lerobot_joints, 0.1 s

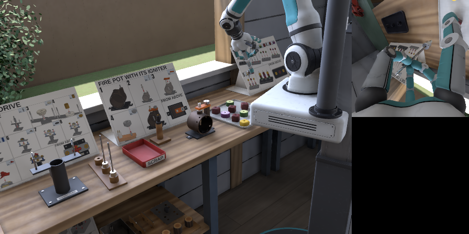R joints 27 16 116 -51 51 0, 441 -359 271, -13 -61 -78, 97 6 -22, 2, tips 0 -9 133, 94 -31 143, 7 6 133, -6 7 133, -93 -31 143. Torso joints 731. Base. Camera -269 1125 665, 58 -71 -40, -79 -61 -7
{"j1.pos": 26.5, "j2.pos": 15.8, "j3.pos": 115.7, "j4.pos": -51.4, "j5.pos": 50.8, "j6.pos": 0.2, "grip.pos": 1, "thumb_x.pos": 0.0, "thumb_y.pos": -9.0, "thumb_z.pos": 132.6, "index_x.pos": 94.5, "index_y.pos": -30.7, "index_z.pos": 142.9, "middle_x.pos": 6.5, "middle_y.pos": 6.1, "middle_z.pos": 133.1, "ring_x.pos": -6.1, "ring_y.pos": 7.0, "ring_z.pos": 132.8, "little_x.pos": -93.4, "little_y.pos": -30.7, "little_z.pos": 142.9, "t1.pos": 730.7, "forward.pos": 0.0, "left.pos": 0.0, "turn_left.pos": 0.0}

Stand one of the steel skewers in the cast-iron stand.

{"j1.pos": 32.8, "j2.pos": 18.6, "j3.pos": 113.5, "j4.pos": -54.7, "j5.pos": 48.4, "j6.pos": -0.6, "grip.pos": 0, "thumb_x.pos": 0.0, "thumb_y.pos": -6.2, "thumb_z.pos": 130.4, "index_x.pos": 95.1, "index_y.pos": -30.7, "index_z.pos": 142.3, "middle_x.pos": 2.6, "middle_y.pos": 4.2, "middle_z.pos": 130.2, "ring_x.pos": -3.2, "ring_y.pos": 4.1, "ring_z.pos": 130.6, "little_x.pos": -93.8, "little_y.pos": -30.4, "little_z.pos": 142.7, "t1.pos": 730.8, "forward.pos": 0.0, "left.pos": 0.1, "turn_left.pos": 0.0}
